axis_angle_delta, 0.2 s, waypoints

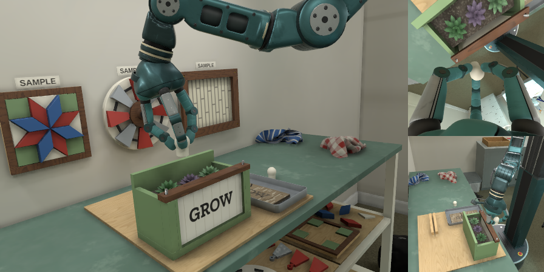R 414 382 238, -25 -13 -96, -86 -43 28, 23, tips 0 -17 152, 17 10 152, -20 11 152. Base. Camera -13 751 361, 68 -70 -21, -72 -69 -7

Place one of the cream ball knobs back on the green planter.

position: 0.2 3.7 -1.7; rotation: 0.03 -0.03 1.00 11.5; gripper: 0.8; thumb: 0.0 0.7 -0.3; index: -1.1 -0.4 -0.5; middle: 1.0 -0.6 -0.4
base: 0.0 0.0 0.0
